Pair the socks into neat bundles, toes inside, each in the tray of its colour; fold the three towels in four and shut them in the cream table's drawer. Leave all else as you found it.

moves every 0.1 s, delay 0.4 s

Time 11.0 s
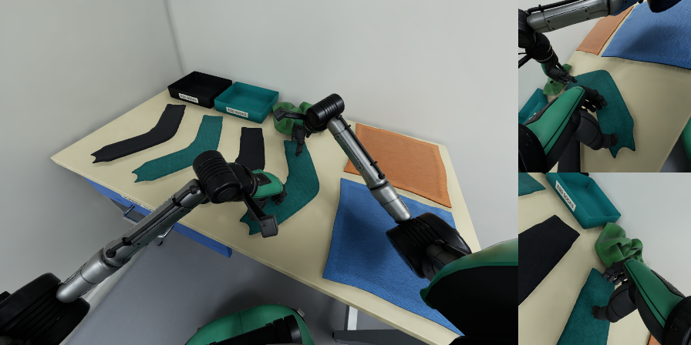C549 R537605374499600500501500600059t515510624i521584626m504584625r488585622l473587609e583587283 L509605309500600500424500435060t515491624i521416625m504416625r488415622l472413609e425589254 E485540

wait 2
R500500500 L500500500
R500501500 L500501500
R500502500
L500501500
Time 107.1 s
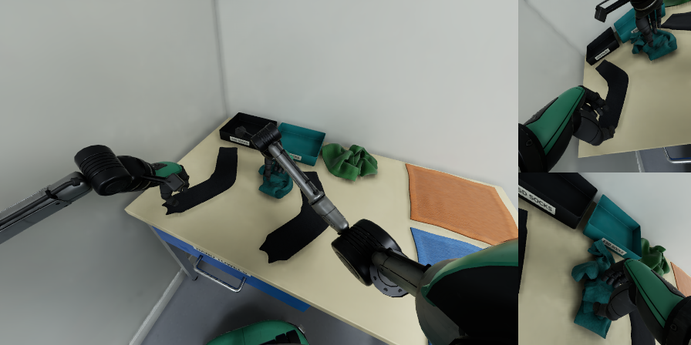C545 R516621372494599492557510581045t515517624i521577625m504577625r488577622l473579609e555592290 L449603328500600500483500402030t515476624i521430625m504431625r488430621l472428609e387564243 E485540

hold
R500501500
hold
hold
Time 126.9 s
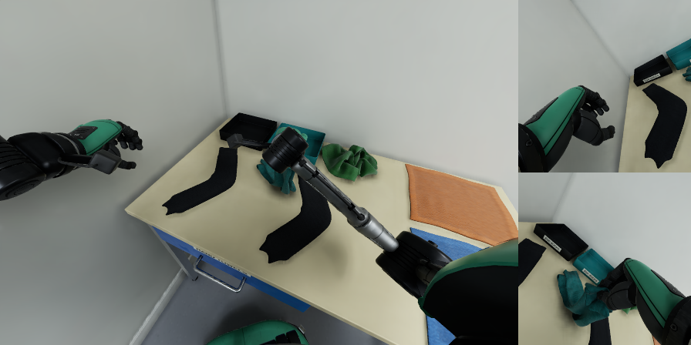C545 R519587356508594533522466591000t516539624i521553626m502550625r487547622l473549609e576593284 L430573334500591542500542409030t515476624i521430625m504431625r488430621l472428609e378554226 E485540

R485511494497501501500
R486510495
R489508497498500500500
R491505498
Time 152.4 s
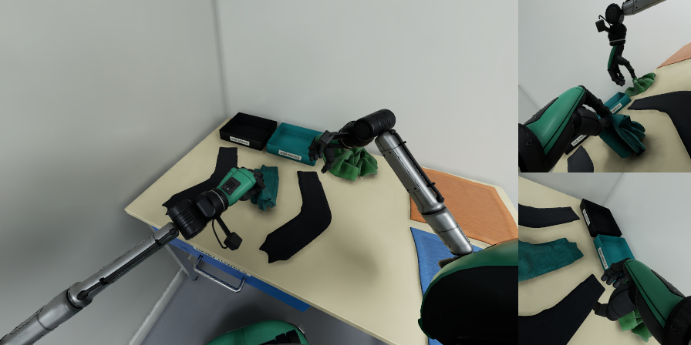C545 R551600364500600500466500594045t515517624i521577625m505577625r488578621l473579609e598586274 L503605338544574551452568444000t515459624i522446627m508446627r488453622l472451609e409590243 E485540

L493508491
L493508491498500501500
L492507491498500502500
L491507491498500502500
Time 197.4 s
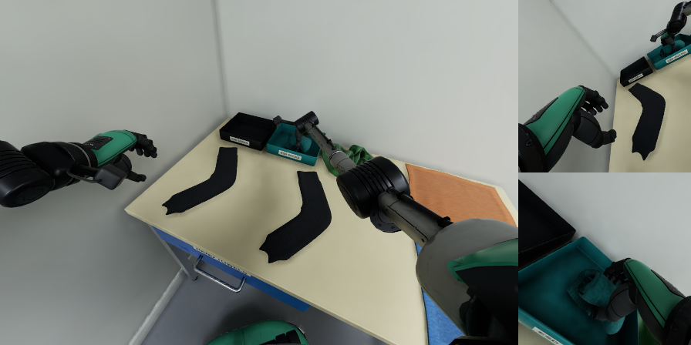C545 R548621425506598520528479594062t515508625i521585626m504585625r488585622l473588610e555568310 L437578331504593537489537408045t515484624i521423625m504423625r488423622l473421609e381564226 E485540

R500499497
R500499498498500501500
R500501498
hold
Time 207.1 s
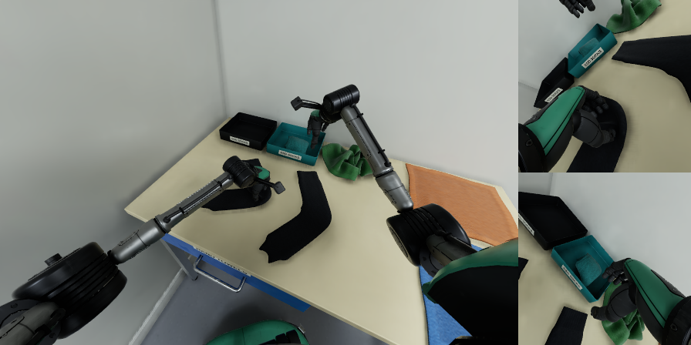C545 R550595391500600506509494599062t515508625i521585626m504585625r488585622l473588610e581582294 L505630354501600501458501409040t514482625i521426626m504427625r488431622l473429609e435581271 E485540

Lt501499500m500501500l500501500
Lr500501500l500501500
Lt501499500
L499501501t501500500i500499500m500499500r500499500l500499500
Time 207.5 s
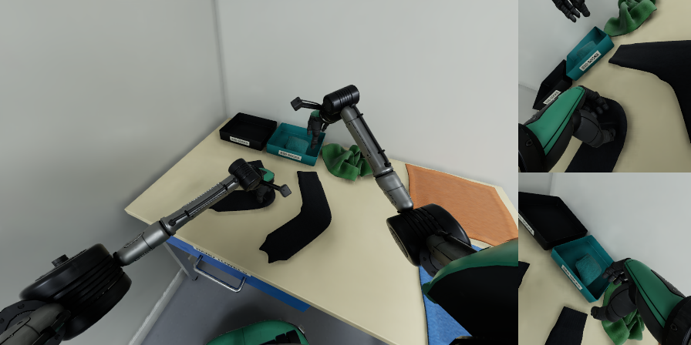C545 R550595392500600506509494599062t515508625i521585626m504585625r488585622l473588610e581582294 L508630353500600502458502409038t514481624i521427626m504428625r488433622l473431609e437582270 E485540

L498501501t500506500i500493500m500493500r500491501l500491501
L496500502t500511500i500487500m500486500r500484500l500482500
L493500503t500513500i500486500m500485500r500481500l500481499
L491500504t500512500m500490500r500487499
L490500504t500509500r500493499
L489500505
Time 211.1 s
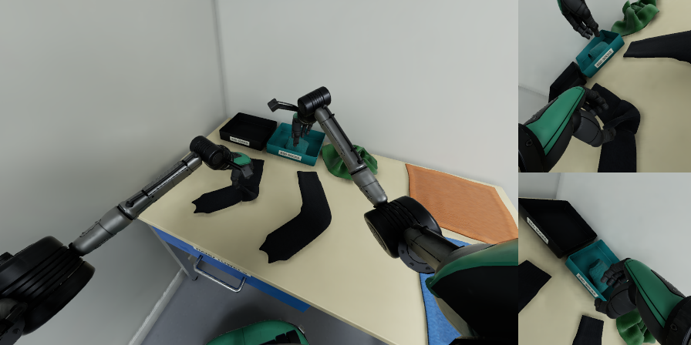C545 R534599394500600503512497599028t516529623i521570624m504574625r488575622l472577609e570582298 L488618357501600502445502417040t515480624i521425625m504425625r488426622l472424609e423576270 E485540

R470513501 L475500488499514500500
R471515501500502500500 L476501488499514500500
R472517500e486496504 L477501487500514500500
R474517499501501500500e491494505 L478502488500513500500
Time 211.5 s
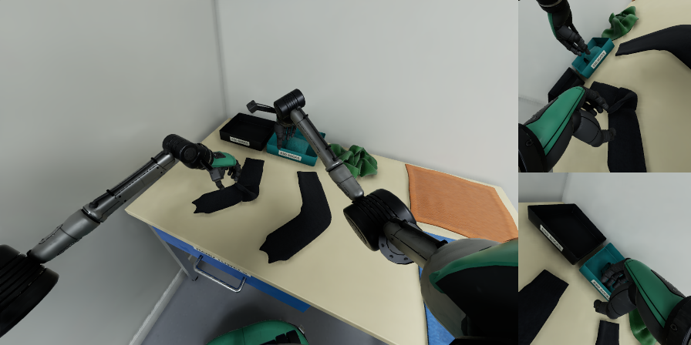C545 R520602395500600502517498599039t515520624i521574625m504574625r488575622l472577609e560581301 L477616352501600502431502428040t515480624i521425625m504425625r488426622l472424609e413575266 E485540

R479515499501501500500e492496503 L481503489499512500500
R484511499 L486501492499509500500
R489509499500501500500 L490502494500506501500
R494505500 L495501497
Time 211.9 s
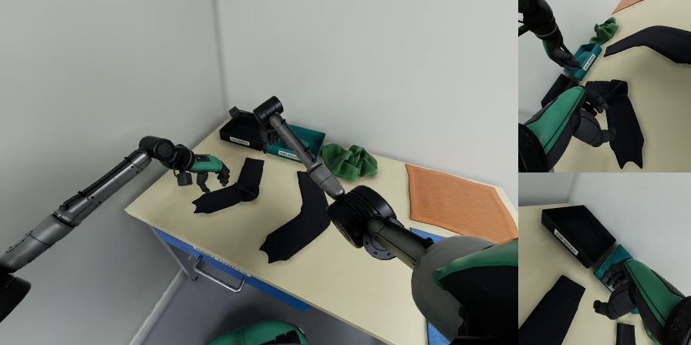C545 R508608395501600501519499598039t515520624i521574625m504574625r488575622l472577609e552580302 L467616348502600502418502442040t515480624i521425625m504425625r488426622l472424609e407574262 E485540

L498501498500501500500
hold
hold
hold
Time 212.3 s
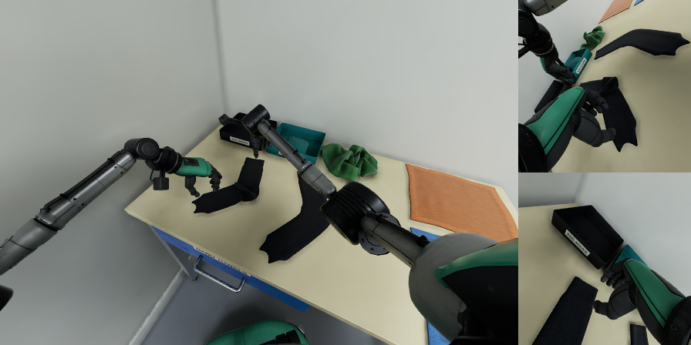C545 R502613395501600502521498598039t515520624i521574625m504574625r488575622l472577609e548578303 L461616344502600501411502454040t515480624i521425625m504425625r488426622l472424609e404573259 E485540

R499502499 L500501500
R498504499 L500504500500501500500
R496508498 L501507500500502500500
R496510498500501500500 L502510499500503500500
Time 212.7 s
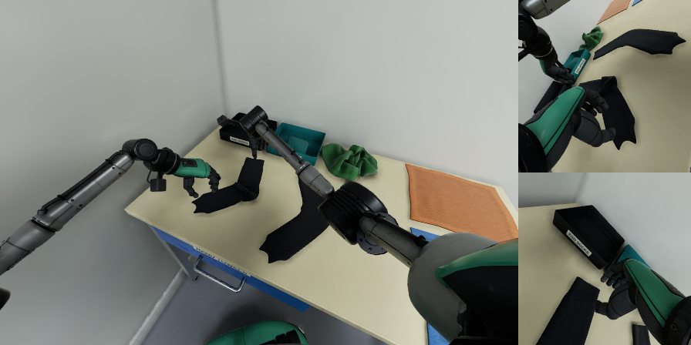C545 R501614395501600502521498598039t515520624i521574625m504574625r488575622l472577609e548578303 L460617343502600501411502455040t515480624i521425625m504425625r488426622l472424609e404573259 E485540

R494513498 L502512499500503500500
R494514498 L502513499500504500500
R493514498 L502512500500504500500
R495512498500501500500 L502510500500503500500
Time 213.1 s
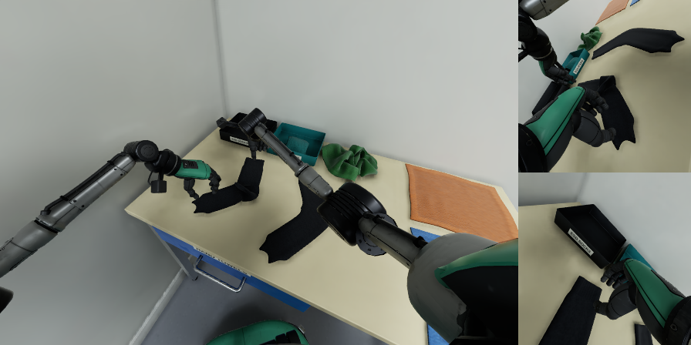C545 R500616395501600502521498598039t515520624i521574625m504574625r488575622l472577609e547579302 L460619344502600501410502456040t515480624i521425625m504425625r488426622l472424609e404574259 E485540

R496509499 L501508500500502501500
R497506499 L501506500
L500503500500501500500
hold
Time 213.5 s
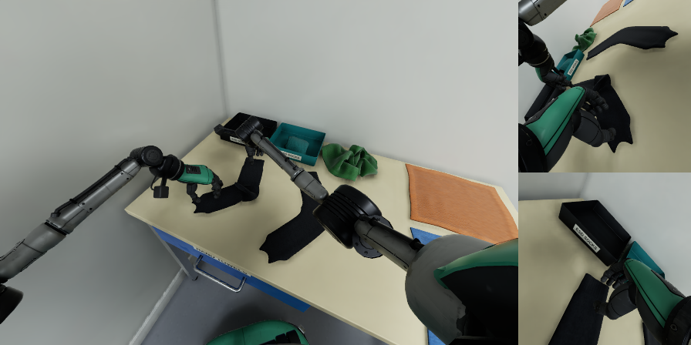C545 R497622394501600502522498598039t515520624i521574625m504574625r488575622l472577609e545579301 L461624343502600501408502461040t515480624i521425625m504425625r488426622l472424609e406575260 E485540

hold
hold
R500503500 L500503499
R500507500 L500506499
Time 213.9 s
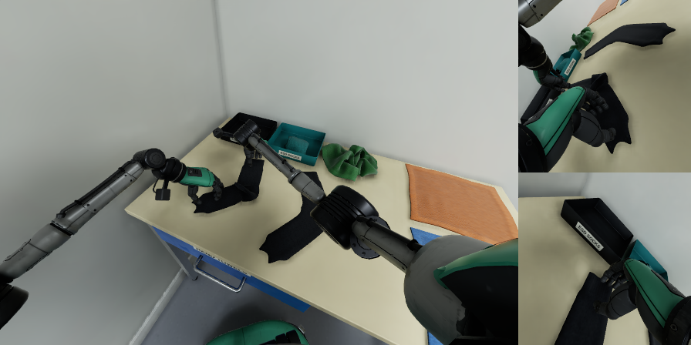C545 R496624394501600502522498597039t515520624i521574625m504574625r488575622l472577609e544580301 L461626343502600501407502462040t515480624i521425625m504425625r488426622l472424609e407576260 E485540

R500509499 L500508500
R500508499 L500507500
R501508500 L500508500
R501508500 L500508500
hold
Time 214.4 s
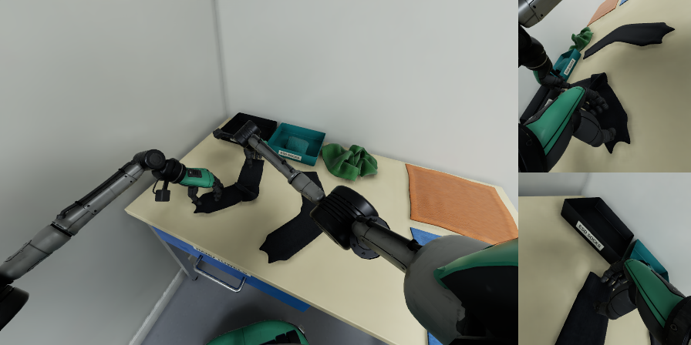C545 R496625394501600502522498597039t515520624i521574625m504574625r488575622l472577609e543580301 L461627343502600501407502463040t515480624i521425625m504425625r488426622l472424609e407576260 E485540

hold
R500502500
Rt500499500 Li501500500
hold
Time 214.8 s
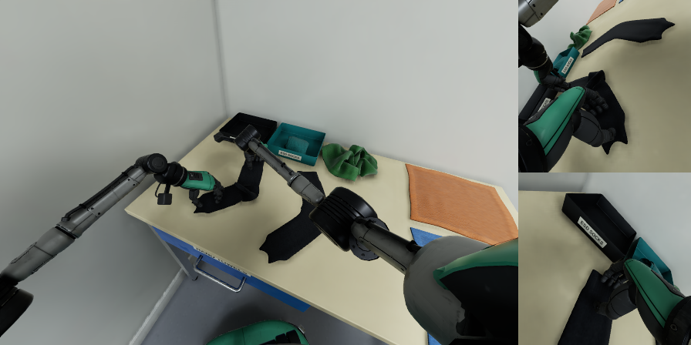C545 R496628394501600502522498597040t515520624i521574625m504574625r488575622l472577609e543580301 L461630343502600501407502462040t515481624i521426625m504425625r488426622l472424609e408577260 E485540

Rt500505500i500495500m500496500r500494500l500494500 Lt500494500i500505500m500505500r500505500l500505500
R500501499t500504500 L501503500t500495500
R500501497t500504500i500495500m500496500r500494500l500494500 L502503500t500495500r500505500l500505500
R500501497t500504500i500495500m500496500r500494500l500495500 L503503501t500495500i500505500m500505500r500505500l500505500
R499501498t500503500i500495500m500496500r500494500l500495500 L503503501r500505500l500505500
R499501498t500503500i500495500m500496500r500494500l500495500 L503503501t500496500i500504500m500504500r500505500l500505500
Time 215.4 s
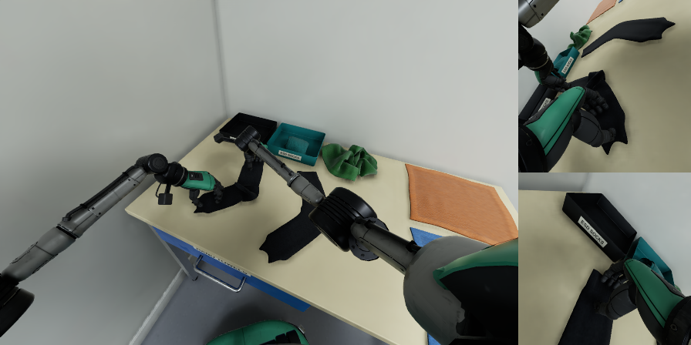C545 R496629394501600502522498597038t515520624i521573625m504574625r488574622l472576609e543580301 L461630344502600501407502462039t515480624i521426625m504426625r488426622l472424609e408577260 E485540

R499501498t500503500i500494500m500496500r500494500l500495500 L502503501t500495500i500505500m500505500r500505500l500505500
R500501497t500503500i500494500m500496500r500494500l500495500 L502503501t500495500r500505500l500505500
R500501497t500503501i500494500m500496501r500494500l500495500 L503503500t500495500i500504500m500505500r500505500l501505500
R500501497t500503501i500494500m500496501r500494499l500495500 L503503500t501495500i500505500m500505500r500505500l501505500
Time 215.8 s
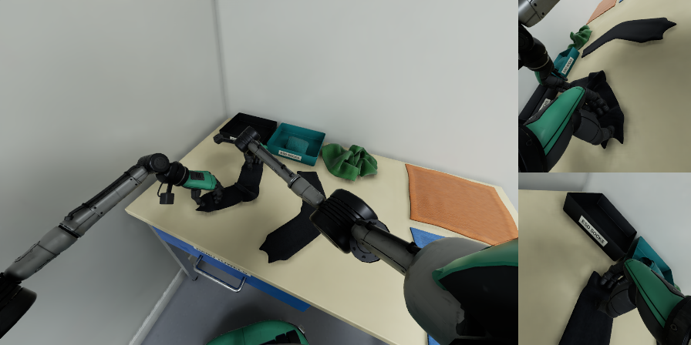C545 R496629393501600502522498597027t515526624i521567626m504568625r488566622l472568609e543581300 L462630344502600501407502462027t515475624i521433625m504433625r488433622l472431609e409577261 E485540

R499501498t500504500i500494500m500495500r500494499l500495500 L503503500t501495500m500505500r500505500l500505500
R499502497t500505500i500494500m500494500r500494500l500495500 L502503501t501495500i500504500m500505500r500505500l500505500
R499502497t500506500i500493500m500494500l500495500 L502503501t500495500i500505500m500505500r500505500l500505500
R500502497i500493499m500495500r500495500l500495500 L502503501t500495500m500505500r500505500l500505500
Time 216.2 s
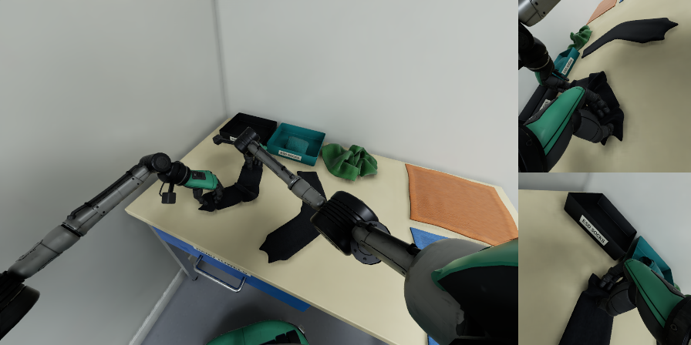C545 R496629392501600502522498597017t515530624i521560626m504563625r488558622l472562609e544582300 L463630344502600501407502462018t514471625i521438625m504438625r488439622l472437609e410577261 E485540

R500502498t500505500i500493499m500494500r500495500l500495500 L502503501t500494500i500505500m500505500r500505500l500505500
R500502498t500506499i500494498m500494499l500495500 L502503501t501494500i500505500m500505500r500505500l500505500
R499502498t500507500i500497499m500494500l500496500 L502503500t501493500i500505500m500505500r500505500l500505500
Rt500504499i499497499m500498499 Lt501496499i500506499m500506500
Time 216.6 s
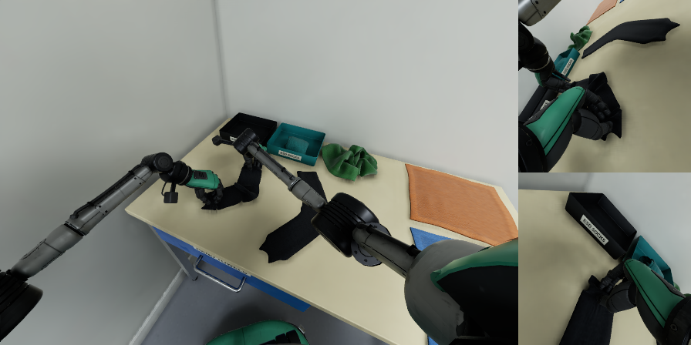C545 R496629391501600502522498597005t515535625i521554626m504557626r488552622l472556609e544583299 L464630345502600501407502463007t515465625i521443625m504444625r488445622l472444609e410578262 E485540

Rt502519493i498488496m501494497 Lt501493498i500503499m500502499
Rt504534483i497479491m501489494 Lt503477492i499511496m500506497
Rt506544475i497473487m502486493 Lt505461482i498518491m501509494
Lt507453474i497525488m501513493
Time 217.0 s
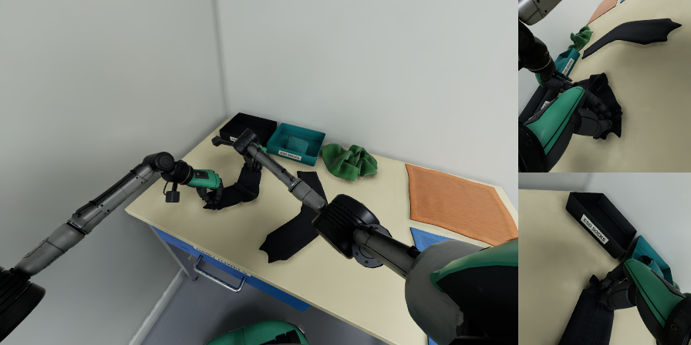C545 R495628390501600502522498597000t515537625i522552626m503552626r488547622l472550609e545583299 L465630345502600501407502462001t514464626i521447626m504448626r488451622l472450609e411577262 E485540

R500500500 L500501500
R501496500t506544475 L500498500
R501491501i496473486 L500492500
R500486501 L500486499t506454474
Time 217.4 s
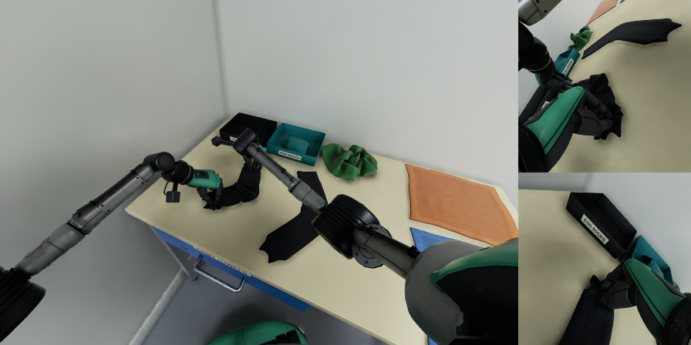C545 R495628390501600502522498597000t515539625i522552626m502548625r488547622l472549609e545583299 L465630345502600501407502463000t514463626i521448626m504449626r488453622l472452609e411578262 E485540

R500481502 L500481499
R501479502 L500479499i497525487
R501478503500499500500 L500478500500498500500
R502479503500498500500 L501479500500496500500e493492501
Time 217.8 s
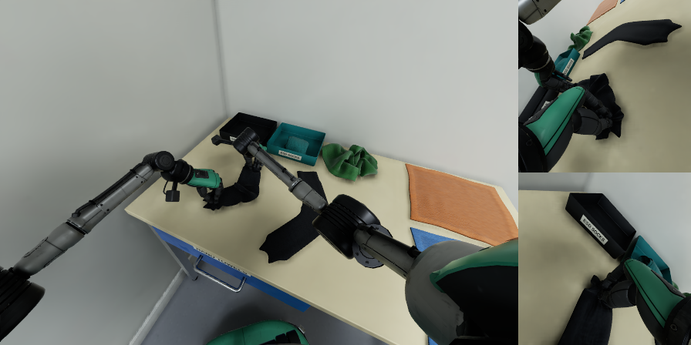C545 R496627389501600502522498597000t515540625i522553626m502547624r488546622l472549609e545583298 L465629345502600501407502463000t515462626i522449626m504449626r488453622l472452609e411577262 E485540

R503480503500496500500 L503480498500494500500e492492499
R504480503500495500500 L504480496500494500500
R505480504500495500500 L506480494500493500500
R505481504500495500500 L508481494500493499500
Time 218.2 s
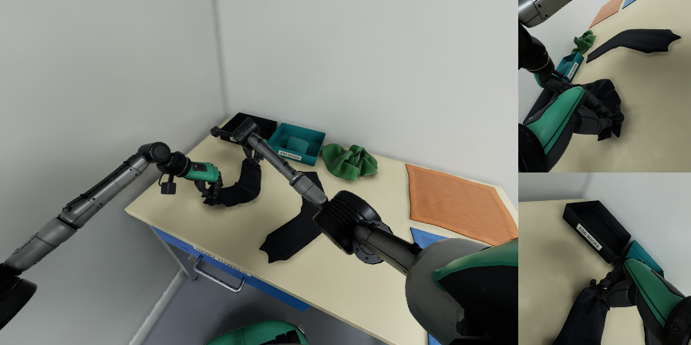C545 R496619390501600502522498598000t516541625i523553627m502547624r488546622l472549609e545581300 L465621345502600501408502462000t515461625i521448626m504449626r488453622l472452609e409575262 E485540

R506481505500496500500e508493507 L509481493500493499500
R506482505500496500500 L510482492500494500500
R507482506500495500500 L511482490500494500500
R508483505499495500500 L513482489500493500500
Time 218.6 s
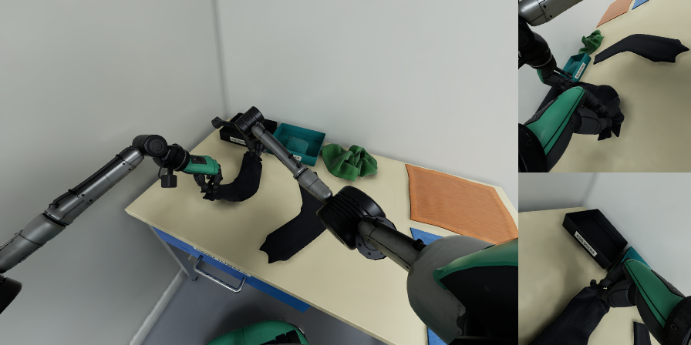C545 R497611392501600502516498599000t516541625i523553627m502547624r488546622l472549609e547580302 L467613344501600501411502454000t514461625i521448626m504449626r488453622l472452609e406573262 E485540

R508483505500496501500 L512484489500493500500
R507485505500497501500 L512486489500494500500
R506490504500497500500 L509489491499496500500
R505493503 L507492494500497500500
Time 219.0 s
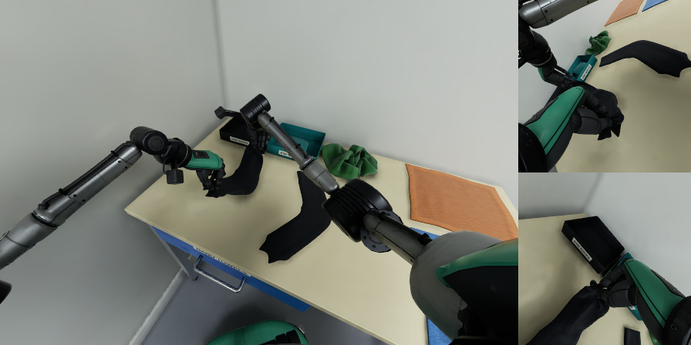C545 R500604394501600502510498600000t516541625i523553627m502547624r488546622l472549609e550577304 L471606340501600501416502446000t514461625i521448626m504449626r488453622l472452609e404572261 E485540

R503496502500499500500 L504496497
L502499498
hold
hold
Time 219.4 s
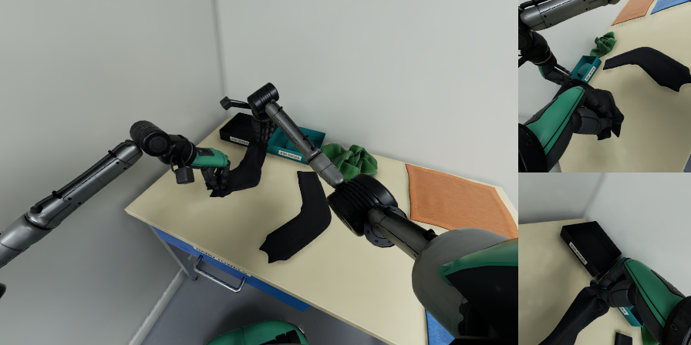C545 R502598396500600502505498600000t516541625i523553627m502547624r488546622l472549609e552575306 L475600336501600501420502439000t514461625i521448626m504449626r488453622l472452609e403571260 E485540

hold
hold
hold
L500499500
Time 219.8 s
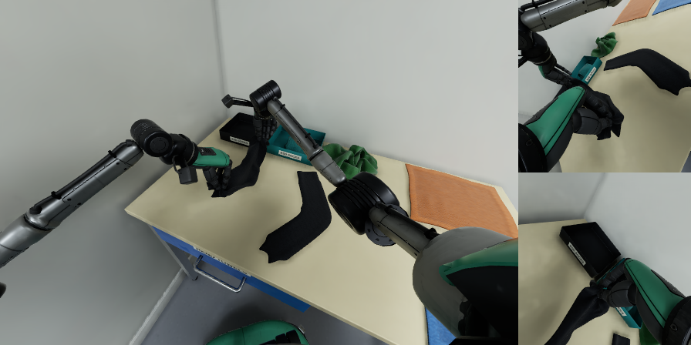C545 R503597396500600502504498600000t516541625i523553627m502547624r488546622l472549609e552574306 L477599335501600501421502438000t514461625i521448626m504449626r488453622l472452609e403571260 E485540

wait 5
B498497500
B493491500
B486483500
B479475500
B473468500
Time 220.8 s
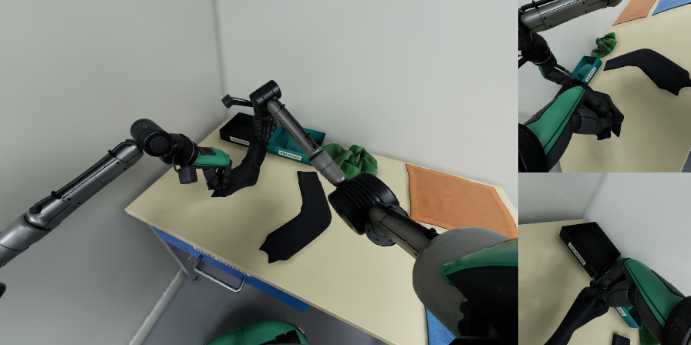C545 R503597396500600502504498600000t516541625i523553627m502547624r488546622l472549609e552574306 L477599335501600501421502438000t514461625i521448626m504449626r488453622l472452609e403571260 E485540

B468463500
B466460500
B465459500
B466460501
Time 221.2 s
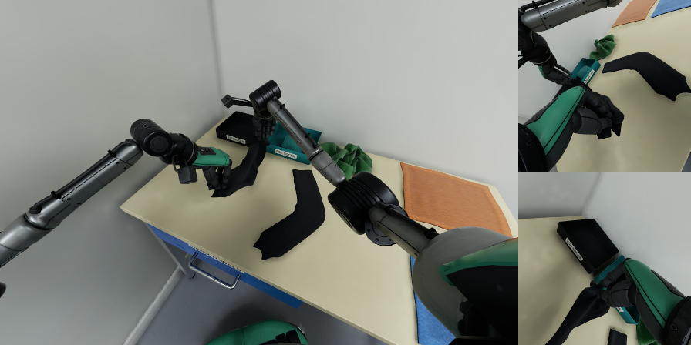C545 R503598396501600502504498600000t516541625i523553627m502547624r488546622l472549609e553574305 L477599335502600501421502438000t514461625i521448626m504449626r488453622l472452609e404571260 E485540

B468462501
B472466500
B476471499
B482479500
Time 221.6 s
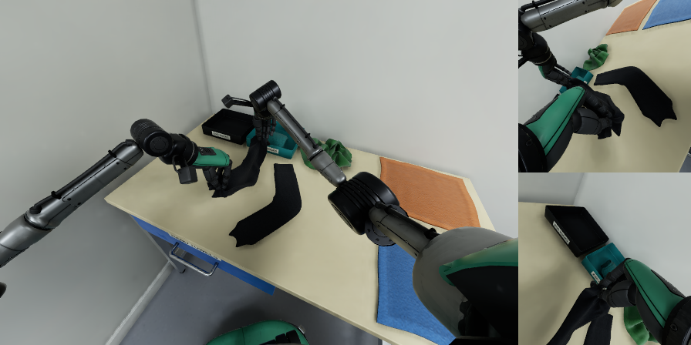C545 R503597396500600502504498600000t516541625i523553627m502547624r488546622l472549609e552574306 L476599335501600501421502438000t514461625i521448626m504449626r488453622l472452609e403571261 E485540

B489487500
hold
hold
hold
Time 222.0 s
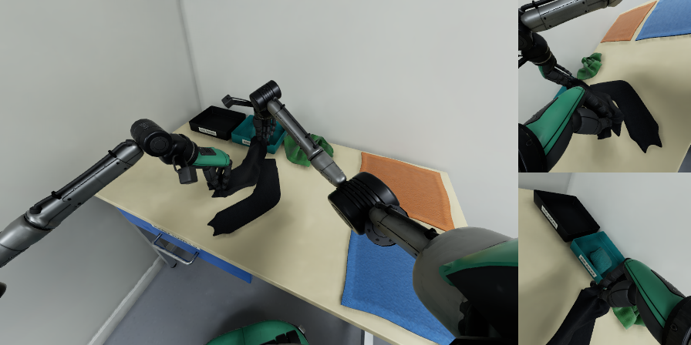C545 R503597396500600502504498600000t516541625i523553627m502547624r488546622l472549609e552574306 L476599336501600502421502439000t514461625i521448626m504449626r488453622l472452609e402571261 E485540

hold
hold
hold
R503499498 L503500498
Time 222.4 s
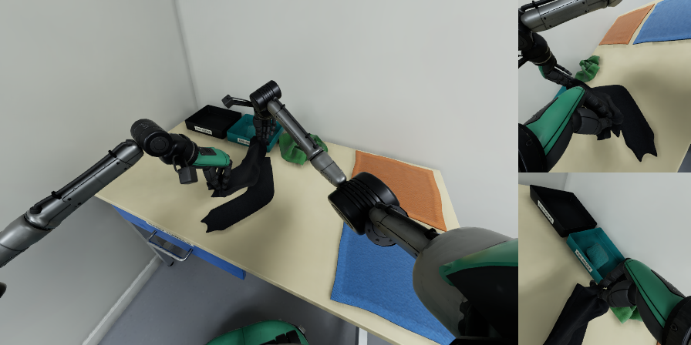C545 R503597396500600502504498600000t516541625i523553627m502547624r488546622l472549609e552575306 L476599335501600502421502439000t514461625i521448626m504449626r488453622l472452609e403571261 E485540

R506500497 L506500497
R510501495 L511500495
R514501493 L515500493
R517501492 L517501492
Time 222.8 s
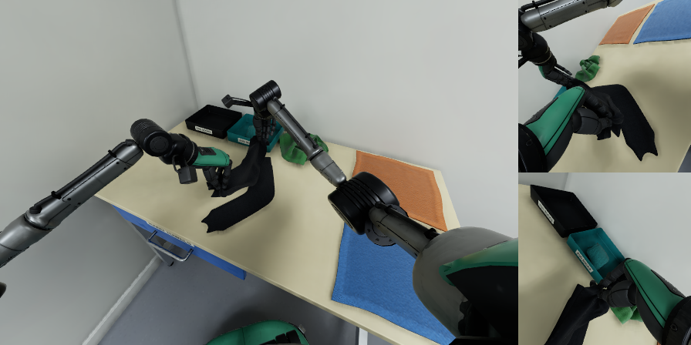C545 R503597396500600502504498600000t516541625i523553627m502547624r488546622l472549609e552574306 L476599335501600502421502439000t514461625i521448626m504449626r488453622l472452609e403571261 E485540

R517502492 L517501492
R515503492 L516502492
R513503493 L514503493
R511503495 L512504494
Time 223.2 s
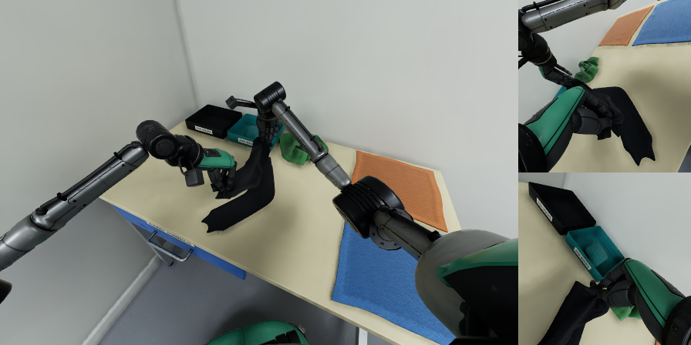C545 R507598394500600502504498600000t516541625i523553627m502547624r488546622l472549609e556576304 L480599334501600501421502438000t514461625i521448626m504449626r488453622l472452609e405572261 E485540

R509505496 L509504496
R507507497 L507506497
R505510497 L505509498
R503512498 L503512498
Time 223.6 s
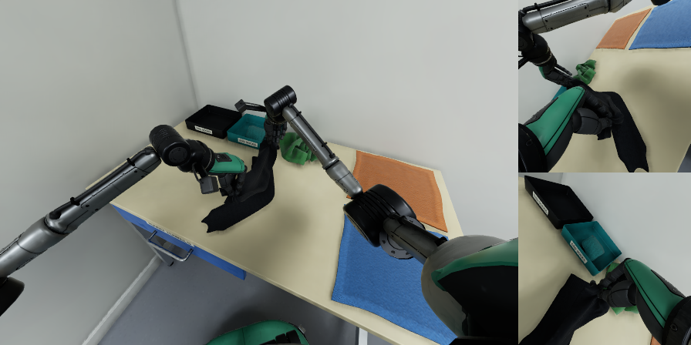C545 R513599391500600502504498600000t516541625i523553627m502547624r488546622l472549609e561579302 L487600331501600501421502438000t514461625i521448626m504449626r488453622l472452609e407573262 E485540

R502512498 L502513498
R502511499 L501511499
R501508499 L500508500
R501504500 L500504500
